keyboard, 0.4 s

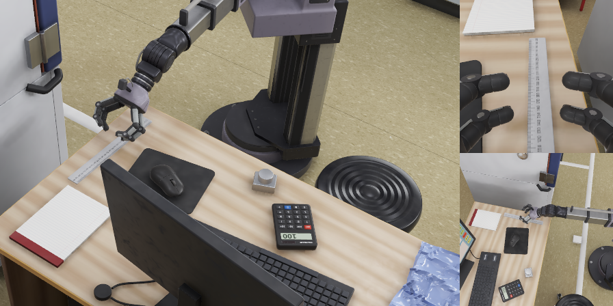R -208 1374 1460, -47 56 -68, -82 0 57, 46, tips 18 -31 131, 18 31 130, -18 31 130, -18 -31 130. Camera 1437, 6 70 72, 100 -8 0

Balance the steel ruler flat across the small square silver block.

> f3
